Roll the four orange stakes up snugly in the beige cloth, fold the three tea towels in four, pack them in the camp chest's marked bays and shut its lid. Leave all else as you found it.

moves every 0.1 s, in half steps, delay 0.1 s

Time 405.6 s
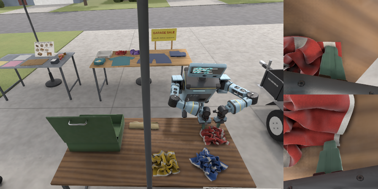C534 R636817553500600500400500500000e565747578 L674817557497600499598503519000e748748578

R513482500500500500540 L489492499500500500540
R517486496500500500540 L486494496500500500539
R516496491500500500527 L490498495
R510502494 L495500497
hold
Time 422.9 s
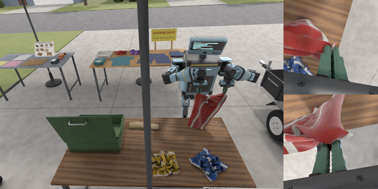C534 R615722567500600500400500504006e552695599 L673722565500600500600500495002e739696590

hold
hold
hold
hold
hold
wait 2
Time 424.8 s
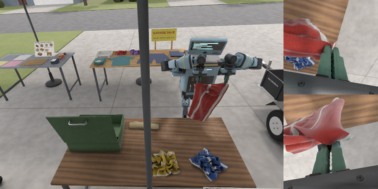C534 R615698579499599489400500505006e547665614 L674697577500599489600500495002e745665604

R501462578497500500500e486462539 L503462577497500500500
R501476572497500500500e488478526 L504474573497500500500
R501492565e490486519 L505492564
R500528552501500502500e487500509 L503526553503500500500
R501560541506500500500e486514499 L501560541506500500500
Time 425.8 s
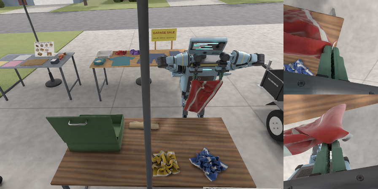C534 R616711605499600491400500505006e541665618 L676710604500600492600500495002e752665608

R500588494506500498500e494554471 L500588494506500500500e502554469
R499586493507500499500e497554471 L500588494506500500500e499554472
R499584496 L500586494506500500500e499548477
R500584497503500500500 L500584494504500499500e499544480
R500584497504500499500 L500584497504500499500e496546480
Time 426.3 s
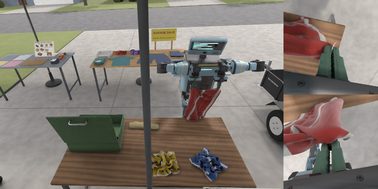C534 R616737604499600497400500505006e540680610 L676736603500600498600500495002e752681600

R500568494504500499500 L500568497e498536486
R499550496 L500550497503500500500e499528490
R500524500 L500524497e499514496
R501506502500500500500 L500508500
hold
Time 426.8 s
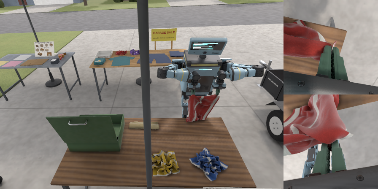C534 R616751604500600499400500505006e540686608 L676750602500600500600500495002e752687597

R500500500
hold
hold
hold
hold
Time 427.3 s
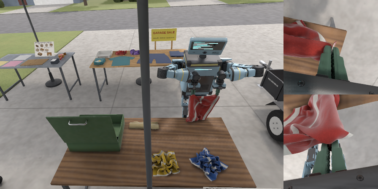C534 R616751604500600499400500505006e540686608 L676750602500600500600500495002e752687597

hold
hold
hold
hold
hold
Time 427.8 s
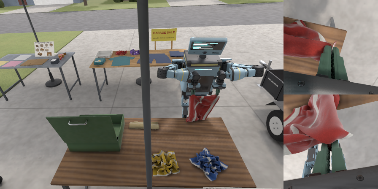C534 R616751604500600499400500505006e540686608 L676750602500600500600500495002e752687597

hold
hold
hold
hold
hold
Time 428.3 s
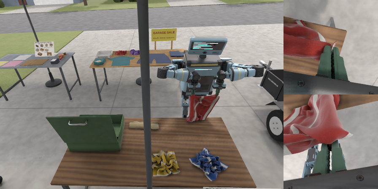C534 R616751604500600499400500505006e540686608 L676750602500600500600500495002e752687597

hold
hold
hold
R500480494503500500500 L500482494
R498460489 L498460489503502500500
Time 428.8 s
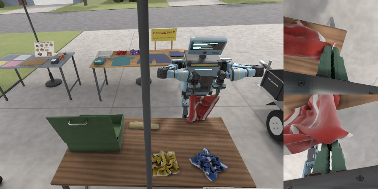C534 R616749603500600500400500505006e540686608 L676749602500600500600500495002e752686598

R497436481506500500500 L498436483507500499500
R499420477508500501500 L499420477510500499500
R499412474510500499500 L499410474508500501500e498462513
R499412474510502499500 L499412474508500501500e491462511
R499410474508502501500 L498410476507500499500e485464507
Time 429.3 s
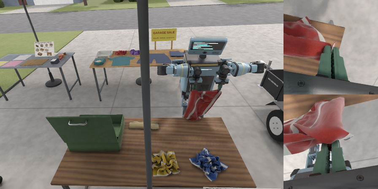C534 R615728597501600508400500505006e540678610 L675727596500600508600500495002e751678600

R499410474508500501500 L498410476509500498500e483468504
R499414472508500501500 L499414472510500499500e479470503
R500416469511500501500 L498416467510500499500
R500420460514500501500e536470496 L500420460513500500500e467464502
R499422453516500500500e542452503 L498422454514500498500e458446512
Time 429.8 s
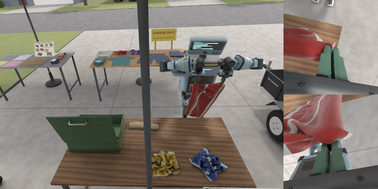C534 R615706590501599517400500505006e545672610 L675706589500599516600500495002e747672601

R497424450516500500500e552440511 L498424452517500498500e450434519
R498426452516500500500e559440513 L498426452516500500500e442438518
R499440459513500500500e555454508 L500440460511500498500e446456514
R500460469508502501500e544470505 L501460470507500499500e458472507
R500480484e524486503 L500480484504500499500e477486501
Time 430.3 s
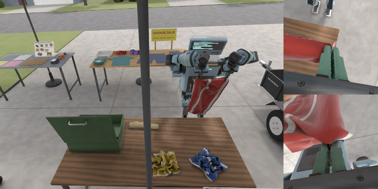C534 R614687578502595531400500505006e561657612 L674687576501595530600500495002e731656605

L499492496
hold
R500502500
hold
L502500499
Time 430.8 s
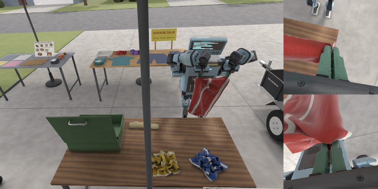C534 R614686577501595531400500505006e562656612 L674686576502595531600500495002e730655605

hold
hold
hold
L502500499
hold
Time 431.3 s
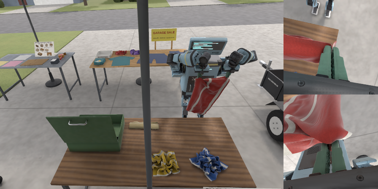C534 R614686577501595531400500505006e562656612 L675686575502595531600500495002e730655605

hold
hold
hold
hold
hold
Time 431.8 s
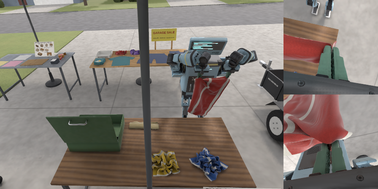C534 R614686577501595531400500505006e562656612 L675686575502595531600500495002e730655605

hold
hold
hold
hold
hold
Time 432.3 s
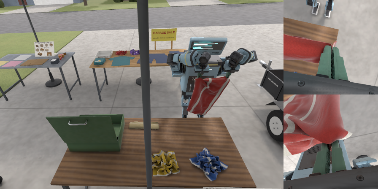C534 R614686577501595531400500505006e562656612 L675686575502595531600500495002e730655605

hold
hold
hold
hold
hold
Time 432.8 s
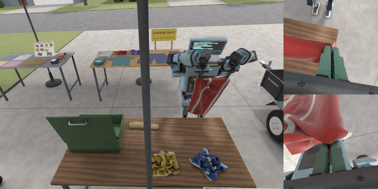C534 R614686577501595531400500505006e562656612 L675686575502595531600500495002e730655605

hold
R499500511497500500500e492486512 L500500513496500501500
R499500527493500501500e482474528 L502500527493500501500
R499498545490500501500 L503498547490500501500
R500498558486500499500 L504498557487500500500
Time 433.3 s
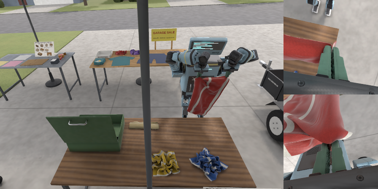C534 R615686582501596526400500505006e559652617 L675685581501597526600500495002e735653609

R500502561484500500500e461478544 L504502560486500502500
R498500559486500502500e466482540 L504500557486500502500
R498510547490500501500e470498523 L505508546487500500500
R499520530492500499500 L503520531492500499500e523494520
R498536510 L501538510497500500500e515504505
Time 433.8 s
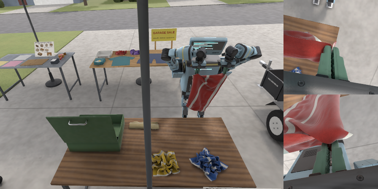C534 R615689596501599515400500505006e550650625 L676688594501599514600500495002e744651615

R498544494 L500544494e510512494
R497554481 L502554480e507520484
R498552473 L501552473
R499548462502500499500 L500548463503500500500
R498550452503500500500 L500552450
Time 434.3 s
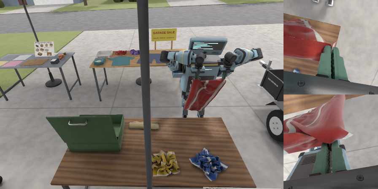C534 R614702591501599515400500505006e548655621 L676701589500599515600500495002e745656611

R497550444504500502500 L499552443503500500500
R497550442503500500500 L499550443504500499500e481524472
R499550443504500499500 L499550443
R497548444 L497548444502500499500
R497550444503500500500e521528469 L498550446504500499500
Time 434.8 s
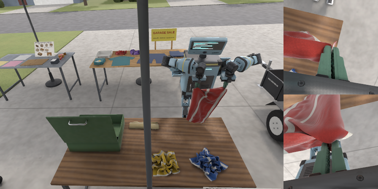C534 R613714577501598519400500505006e551662613 L675714575501598518600500495002e742662605

R497548444503500500500e523524472 L500548445
R497550444503500500500 L500550445503500500500
R497548444503500500500 L497548444503500500500e471528475
R497550444503500500500 L497550444504500499500e467532473
R499548443503500500500 L499550443e467534473
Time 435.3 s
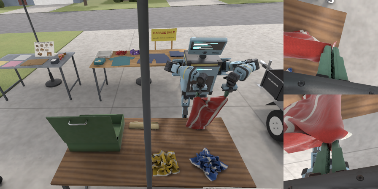C534 R612729560501597523400500504006e559672603 L674728559501597523600500495002e733672595

R500550445503500500500 L500550445503500500500e465536475
R499548443503500500500 L498548446503500500500
R497546444506500500500 L497548444504500499500
R497550444506500500500 L497550444506500498500
R497550442506500500500 L497548444506502500500
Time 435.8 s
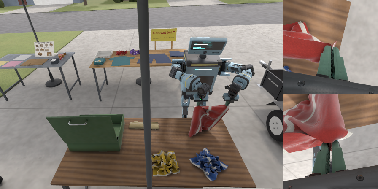C534 R612742545501596528400500504006e571685595 L674742543501596527600500496002e721684588

R497546444506500500500 L498544446506502500500
R499538456 L499538456504500499500
R500526469501502502500 L498526470
R498512483 L500512484
R499504496500500500500 L502504496500500500500
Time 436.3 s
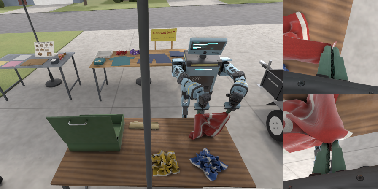C534 R611751535501595531400500505006e588697591 L673751533501595530600500495002e706695585

hold
hold
hold
hold
R500500500
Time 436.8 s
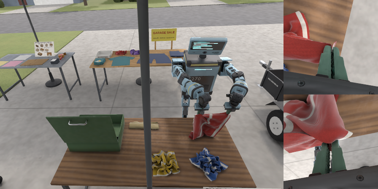C534 R611751535502595531400500505006e588697591 L673751533501595531600501495002e706696585

hold
hold
hold
hold
hold
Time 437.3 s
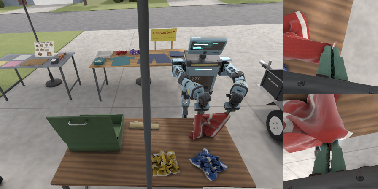C534 R611751535502595531400500505006e588697591 L673751533501595531600501495002e706696585

hold
hold
hold
hold
hold
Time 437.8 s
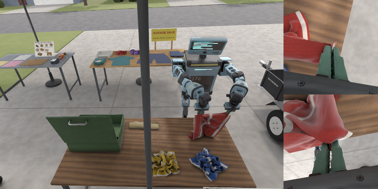C534 R611751535502595531400500505006e588697591 L673751533501595531600501495002e706696585

hold
hold
R500484494493500501500 L500484494494500500500
R500466487487500500500 L500466487486500499500
R497444481479500500500 L499444480479500500500
R499434477472500501500 L500434476474500501500
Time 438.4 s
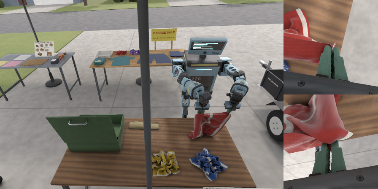C534 R611747533501596526400500504006e586694592 L673747532501597526600500495002e708692586

R498424473469500500500 L501426473470500502500
R498426473470500502500 L501424473469500500500
R498426473470502502500e482444518 L501424473469500500500
R499426472470502502500e484446521 L499426472469500500500e514448520
R498434470469500500500e487458519 L500436469472502501500e507456518
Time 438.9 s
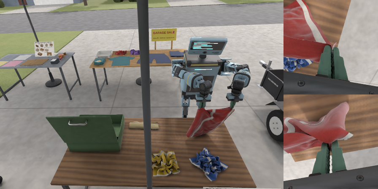C534 R611726526500600497400500505006e577676597 L673726524500600496600500496002e715676591

R497448463469500500500e487468516 L498448464472502501500
R498472454469500500500 L498472454469500500500
R500496448470500502500 L498494446469500500500
R499502443470500502500 L499500443470500502500
R497506444470500502500 L500506445470500502500
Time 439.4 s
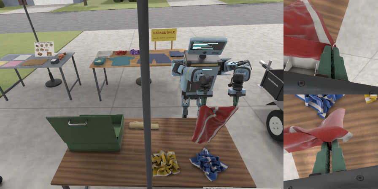C534 R610717514498595468400500505006e575672599 L672717512499595469600499495002e716672592

R496516456472500501500 L499518456473500502500
R498528470479500500500 L498528470479502500500
R499550496493500501500 L500548494492500499500
R498570520506500500500 L503568519506500500500
R499578533511500498500 L505580533513500500500
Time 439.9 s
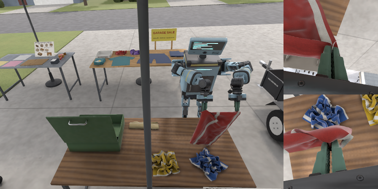C534 R610724506497588453400499505006e573675598 L672723504498588453600499496002e719674591

R500580537514500498500 L503582537514500498500e515518495
R500580543516500500500 L502580543514500498500e516516497
R500576550514502501500 L503576547513500500500e520514499
R501572557513502500500 L504574554513500500500e523514499
R501566560513500500500 L505568559513500500500e521510500
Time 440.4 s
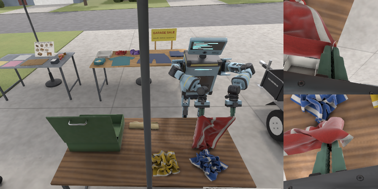C534 R610747518498593465400500505006e566680598 L673747516499594465600499495002e726680590

R501566562513500500500 L502568564513500500500
R501566562513500500500e483508502 L504566563513500500500
R501566562514500498500e487510500 L504566563514500498500
R501566562514500498500 L504566563514500498500
R501564562513500500500 L502564561513500500500
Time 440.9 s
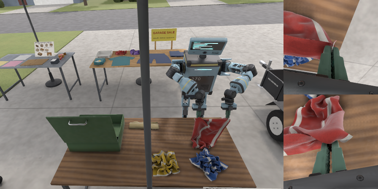C534 R611765535499597476400500504006e561683598 L674765533500597476600499495002e731683590

R501568565514500501500e485532495 L504570563513500500500
R502566564513502500500e480542496 L504566563513500500500
R502564561513502500500 L504566563513500500500e516540494
R501560560513500500500 L502562561513500500500e517544496
R502566561511500501500 L504566560513500500500
